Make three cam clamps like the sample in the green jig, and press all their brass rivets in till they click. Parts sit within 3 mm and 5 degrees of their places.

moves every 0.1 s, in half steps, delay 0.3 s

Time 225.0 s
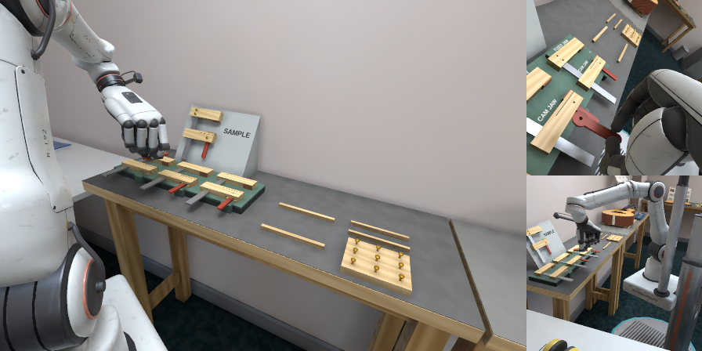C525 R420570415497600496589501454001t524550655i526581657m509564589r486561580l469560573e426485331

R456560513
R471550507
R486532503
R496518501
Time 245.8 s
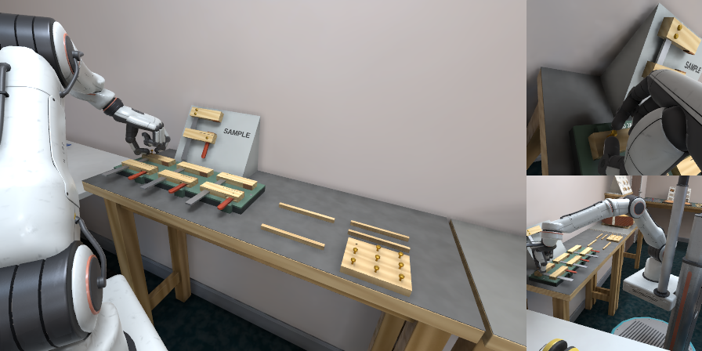C525 R403588472508600503590491542004t525549654i526585656m509562596r486559584l469557577e411504358

R500484500t500505501i501495500
R498492500
R498498500t500504500i501494500
Rt500504500i500494500
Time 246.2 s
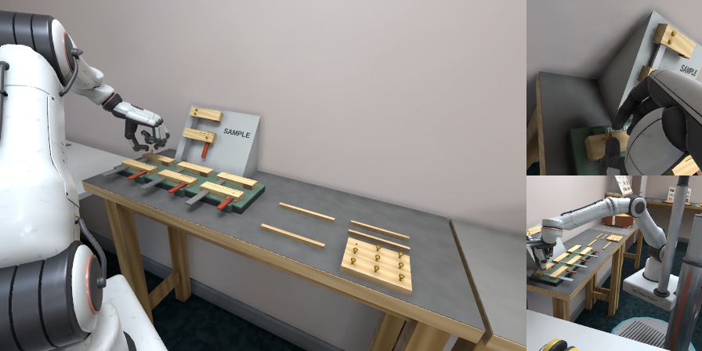C525 R403584472508600503590491542004t525548654i525585657m509562603r486557592l469556583e411503357

Ri500495500
Rt500504500i500495500
Rt500504499
Rt500501499i500498499
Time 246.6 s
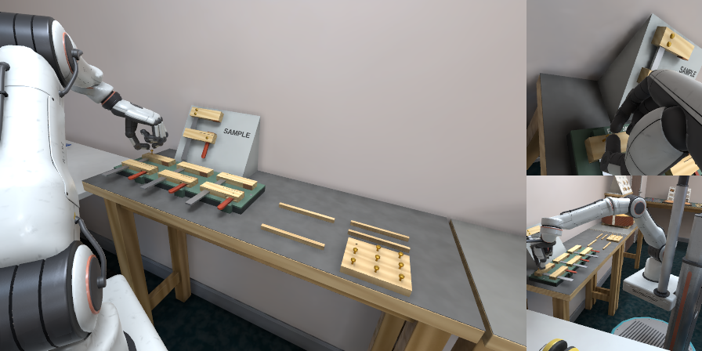C525 R402584472508600503590491542000t525554655i526578657m509562605r486557593l470555585e411503358

Rt500503498i501496498m500500496r500500497l500501497
R501502498m500499495r500500496l501500496
R501506498r500500496l501500496
R500510498m500500496r500501496l501501497
R500510498m500501496
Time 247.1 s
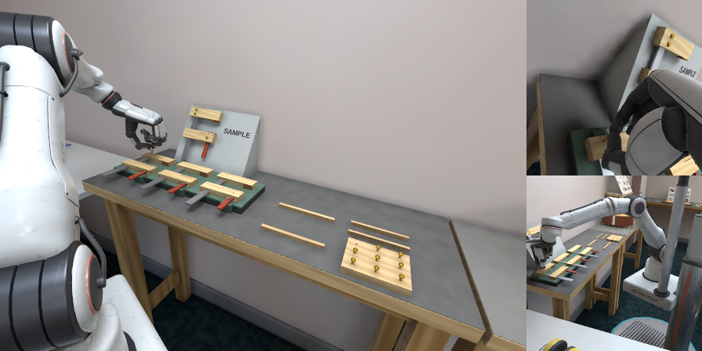C525 R402584472508600503590491542000t524557655i527574657m509562602r486557591l470556582e411503358

R501512498r500501497l500501498
R501516498t500504499i500497499r500501499
R501516498t501507497i501494497m500500498r500501498l500500498
R501514496t501509496i501492496m500500496r499501497l500501497
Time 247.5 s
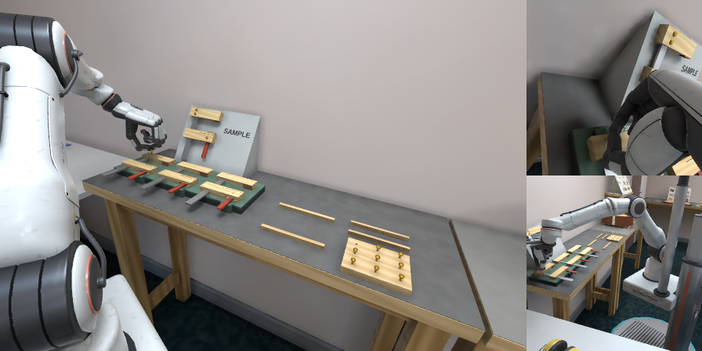C525 R402585472508600504590491542000t524557654i527574656m509562598r486558587l470557579e411504358

R501516496m500500496r499501496
R501520496m500500496r499501496l501501497
R501522496m500501496r500501497l500501497
R501526496r500501497
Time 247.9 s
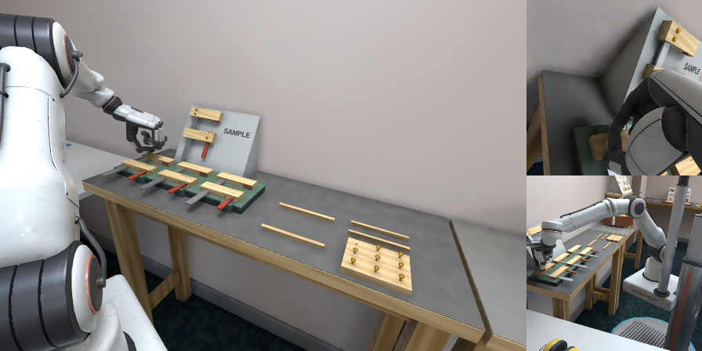C525 R402587472508600504590491542000t524557654i527573655m510563594r486559584l469558576e411504358

R501528496m499501498r500502498l500501498
R503526495r500502498
R501498498m500500499
R501498498
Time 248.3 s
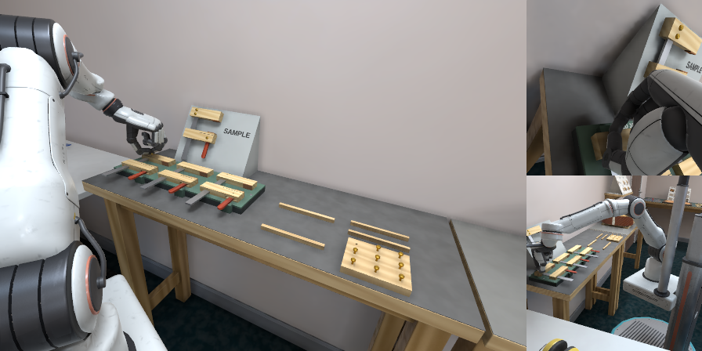C525 R402589472508600504590491542000t524558653i527573655m510563590r486560581l469559573e411504359

hold
hold
hold
hold
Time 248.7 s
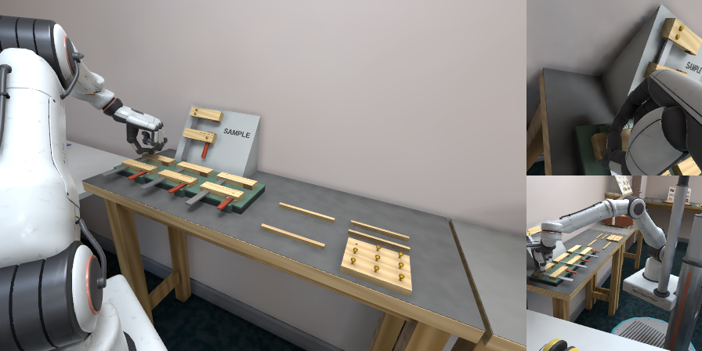C525 R402588472508600504590491542000t524557654i527573656m510564589r486561579l469559572e411504359

R501486496
R501474496
R501478498
hold
R501498498
hold
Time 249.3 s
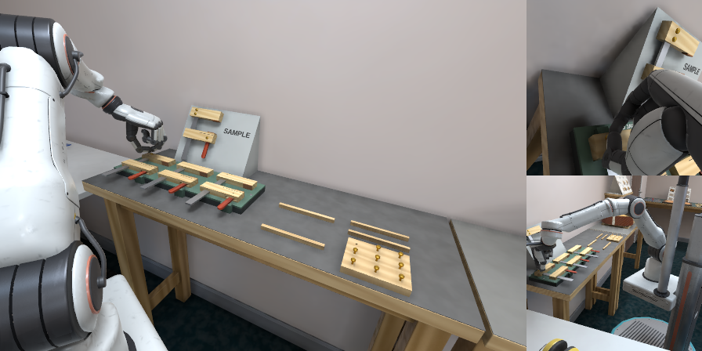C525 R402586472508600503590491542000t524557654i527573656m510564589r486561579l469559572e411504358

R503498497
R510498491t501505497i501496497m500500503r500499502l501499502
R520498482500502500500t501497499i500505499m500499505r500498505l501498504
R537498468t500492500i499511500m499499513r500495510l501497510
R557498455t500491501i499511501m499499508r500497511l500498506
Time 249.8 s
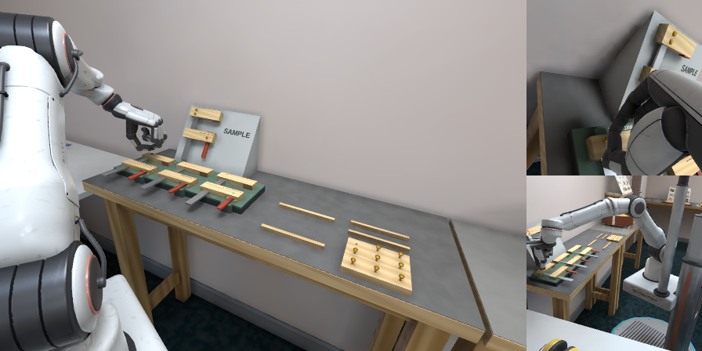C525 R403585472508600503590491542000t524557654i527573656m510564589r486561579l469559572e411503358

R576496442
R589498428t500498501m500500503r500501504l501500502
R598498422r500500502
R603498418m500500503l501500502
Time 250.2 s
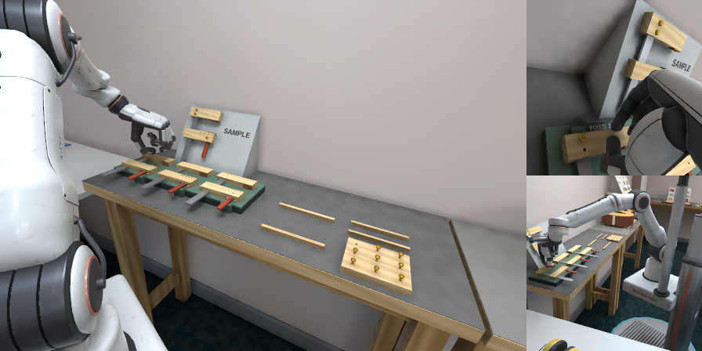C525 R413585464508600504590491542002t524550654i526584656m509562600r486557591l469556581e415498352

R601498419m500500503l500500502
R603498418m500500503l500500502
R605496418
R603498418
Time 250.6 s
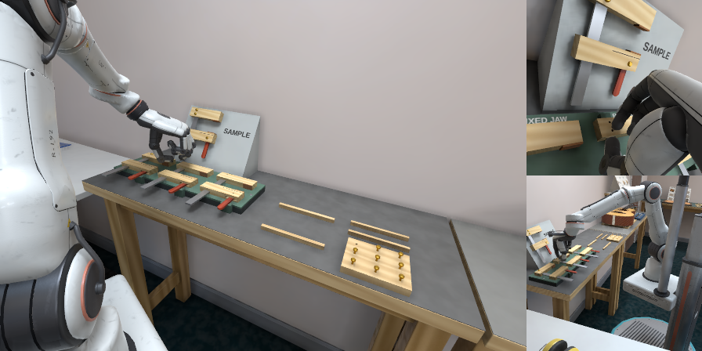C525 R434585448507600504590492542003t524549655i526585657m509562603r486557594l470556582e426487335

R603498418
R605498418
R603496418
R603498418t500501500
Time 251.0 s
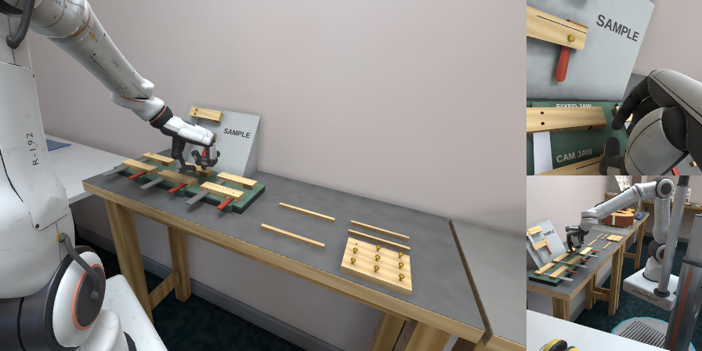C525 R457585430507600504590492542003t524549655i526585657m509562605r486557594l470556584e433481317

R602498421
R605498418
R605496418
R607496417
